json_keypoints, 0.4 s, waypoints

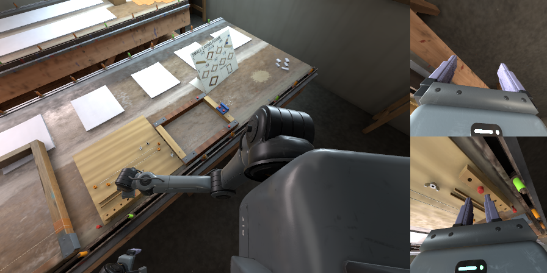R 547 -162 867, 33 8 -94, -24 97 0, 28. L 464 129 783, 0 0 -100, 0 100 0, 94. Base. Head -83 60. Camera 168 -66 1653, 6 -49 -87, -99 -12 0
{"right": {"points": [507.4, -171.9, 979.6, 552.4, -185.2, 866.5, 540.7, -138.2, 866.7]}, "left": {"points": [463.5, 128.5, 903.4, 463.6, 185.6, 783.5, 463.5, 71.6, 783.4]}, "base": [0.0, 0.0, 0.000], "head": [-1.451, 1.052]}

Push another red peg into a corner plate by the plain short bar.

{"right": {"points": [509.3, -164.7, 979.6, 555.1, -177.4, 866.8, 542.7, -130.6, 866.9]}, "left": {"points": [463.1, 128.0, 903.3, 463.1, 185.0, 783.3, 463.0, 71.0, 783.3]}, "base": [-0.2, 0.2, 0.000]}
